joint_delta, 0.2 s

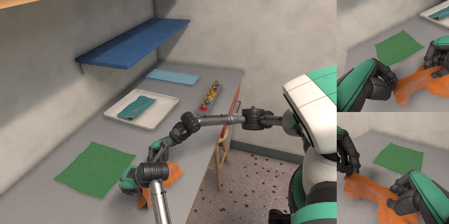R joints 69 35 -52 104 48 -69 63, 596 -22 76, -3 46 -89, 100 3 -2, 4, tips 15 37 124, 21 56 125, 4 56 125, -13 56 122, -28 58 109. L joints 77 43 -54 107 55 -75 55, 598 91 114, -1 -29 -96, -100 7 -1, 0, tips 15 -52 119, 22 -59 125, 4 -56 125, -12 -52 122, -28 -54 109. Torso joints 151. Base. Camera 277 526 760, 35 -75 -56, -92 -40 -5

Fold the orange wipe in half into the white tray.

R490512504504504508493498t500502500i500500500m499500500r500495500l500495500 Lt508467474i497529485m501514493r500500500l500499500 B500500500
